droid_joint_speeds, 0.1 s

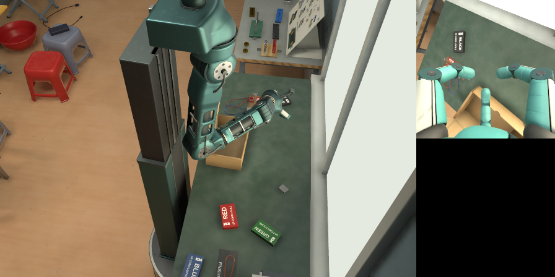R joints -45 -16 118 51 -50 111, 264 316 976, 21 48 -85, 11 -88 -47, 44, tips 0 -31 136, 26 15 136, -26 15 137. Torso joints 824. Base. Camera 311 -868 2180, -18 62 -76, 97 26 -2

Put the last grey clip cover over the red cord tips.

[0.77, -0.09, 0.04, -0.41, -0.21, 0.89, 0.70, 0.000, 0.000, 0.000, 0.000, 0.000, 0.000, 0.000, 0.000, 0.000, 0.000, 0.000, 0.000, 0.00]
